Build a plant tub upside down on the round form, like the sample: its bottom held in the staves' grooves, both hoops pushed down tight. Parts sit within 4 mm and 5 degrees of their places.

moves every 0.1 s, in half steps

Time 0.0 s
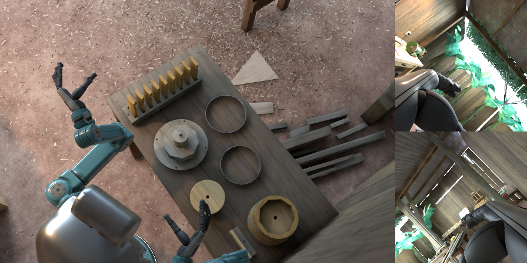C570 R499812300464496593593486535096t515488623i521606624m504606625e543866263 L408799414528484594596508472096t515512623i521394624m504394625e433877384

hold
R500498500 L500498500
R498492499e500494489 L499492497e509494488
R497484497e499488480 L497482497e512486479
R498476495e497484480 L497474497e510480474
R497470497e495482481 L496470499e507476475
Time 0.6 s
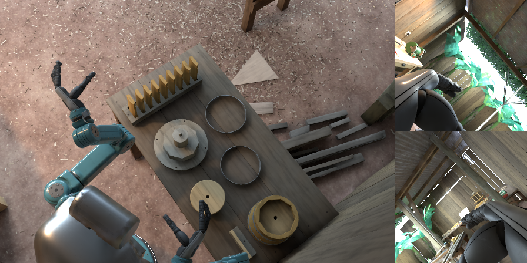C570 R498808299464496593593486535096t515488623i521606624m504606625e543863260 L408795413529484594596508472096t515512623i521394624m504394625e434874380

R498464499e493478478 L498464499e504470474
R499456497501500498500e491472477 L499456497501500498500e502464473
R499450497e491466479 L499450497e502458473
R500450500e490464481 L500450500e499456474
R500450500e489464483 L500452500e497458475
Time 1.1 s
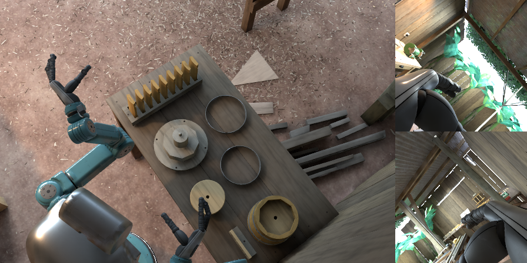C570 R498796299464496593593485535096t515488623i521606624m504606625e540855254 L407783413528483594596507472096t515512623i521394624m504394625e435863373

R500452500e489466483 L499454497e496460477
R500456500e490470486 L500456500e495462479
R500460500e490470486 L502458501e495464481
R500458500e490470488 L500458500e495462481
R500456500e490468488 L500456500e495462481
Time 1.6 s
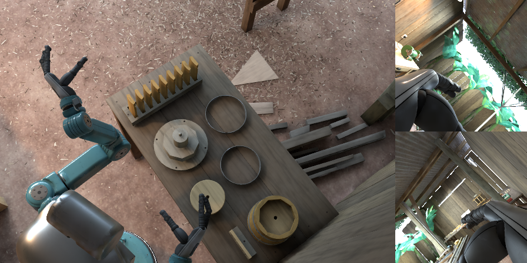C570 R498784299464496593593485535096t515488623i521606624m504606625e537846250 L407770412528483594596507472096t515512623i521394624m504394625e433852367

R500460500e490470488 L500458500e494464483
R500460500e490470488 L500458500e494462483
R502456501e490466488 L502456501e494460483
R500456500e490466488 L500458500e494462483
R500456500e489466489 L500458500e494462483
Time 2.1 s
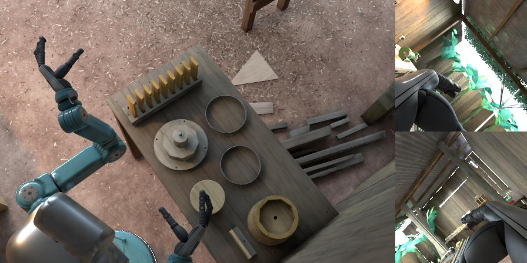C570 R498772299464496593593485535096t515488623i521606624m504606625e535836247 L407759412528483594596507472096t515512623i521394624m504394625e431841362

R502456501e489464489 L500456500e493458485
R500458500e491466490 L500458500e493460485
R500458500e491466490 L501458503e495460485
R499458502e490466492 L501458503e495460485
R501458503e490464492 L502458501e495460485
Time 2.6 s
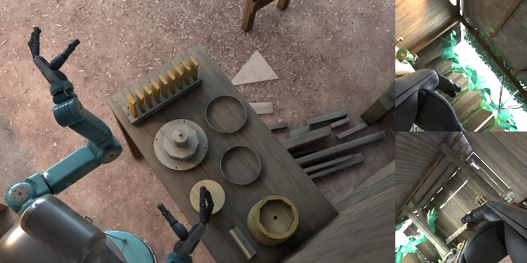C570 R498760299464496593593485535096t515488623i521606624m504606625e532827245 L407747413528483594596507472096t515512623i521394624m504394625e430830358

R502456501e491464490 L500458500e494458487
R502456501e493464491 L500456500e494458487
R500458500e492462493 L502458501e494458487
R500460500e492464493 L502460501e496460488
R502460501e491464495 L499460502e496460488
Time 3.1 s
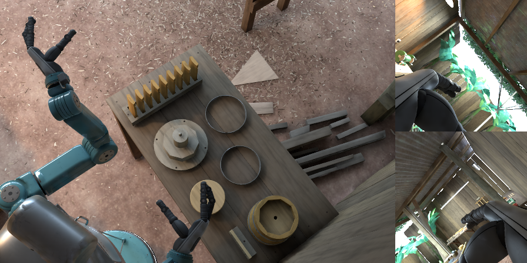C570 R498748299464496593593485535096t515488623i521606624m504606625e529817242 L408735413528483594596507472096t515512623i521394624m504394625e428818354

R502458501e491464495 L502458501499500502500e496458488
R501458503e492462493 L502458501e496458488
R500460500e494462493 L500460500e496460488
R502460501e493464495 L502460501e497460490
R502462501e493466495 L501462503e497462490
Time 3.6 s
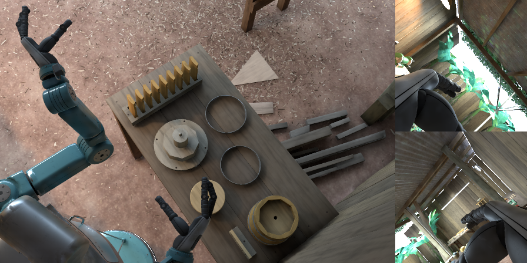C570 R499737300464496593593485535096t515488623i521606624m504606625e527807241 L408724413528484594596508472096t515512623i521394624m504394625e427807351

R499462502499500502500e493464495 L499462502e497460490
R500462500e493464495 L500462500e498462489
R502466501e494470493 L502466501e498466489
R502474501e494478493 L502474501e500474489
R502482501e497484497 L502482501e501480492
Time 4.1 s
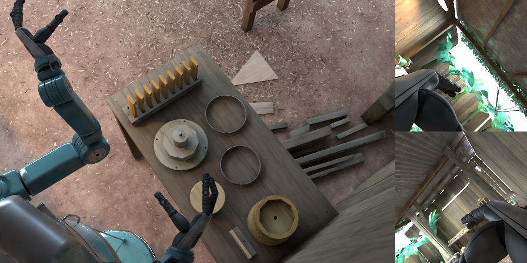C570 R499728300464496593593486535096t515488623i521606624m504606625e526799239 L408715413528484594596508473096t515512623i521394624m504394625e426797348

R502490501 L501490503e503488493
R501496503 L501496503
hold
hold
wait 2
B500501499
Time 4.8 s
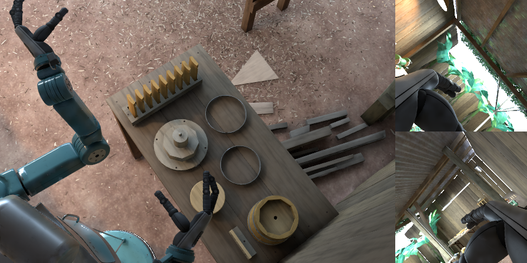C570 R499727300464496593593486535096t515488623i521606624m504606625e526797239 L408714414528484594596507472096t515512623i521394624m504394625e427796347

B501506494
B503514486
B504524477
B506533468
B508540460
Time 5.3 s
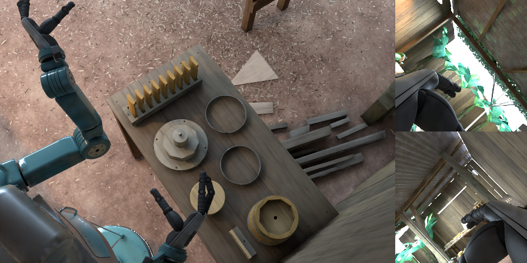C570 R496727301471496596595486528096t515488623i521606624m504606625e518797239 L413714421535484592594508466096t515512623i521394624m504394625e427796354

B509546453
B510552448
B512558443
B513562439
B514564436
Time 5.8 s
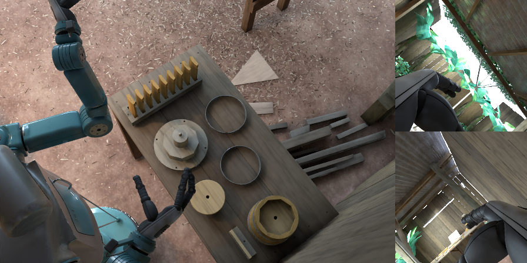C570 R486727307491496600599486508096t515488623i521606624m504606625e495797241 L430714441553484583585507447096t515512623i521394624m504394625e430796372

B515565434
B515565434
B514564435
B513562438
B513559441
